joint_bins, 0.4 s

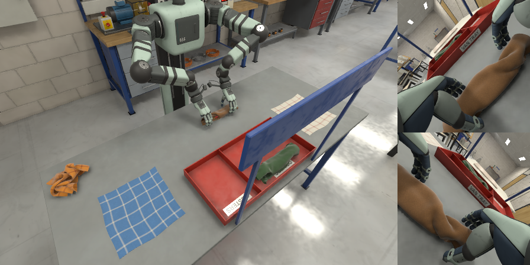R joints 76 33 70 116 51 57 -19, 427 -91 24, -1 10 -99, 100 0 -1, 67, tips 13 -1 105, 18 79 106, 4 79 105, -11 79 102. L joints 82 23 62 115 54 57 -4, 420 61 23, 0 -12 -99, -100 0 0, 65, tips 12 0 104, 18 -79 105, 3 -78 105, -10 -79 102. Torso joints 835. Base. Camera 1089 -581 770, -58 39 -72, 56 83 -1

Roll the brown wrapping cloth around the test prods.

128 129 128 128 127 128 127 172 128 134 128 128 123 128 128 123 128 128 122 128 128 128 128 128 128 128 128 157 128 122 128 128 135 128 128 134 128 128 134 128 128 128 128 128
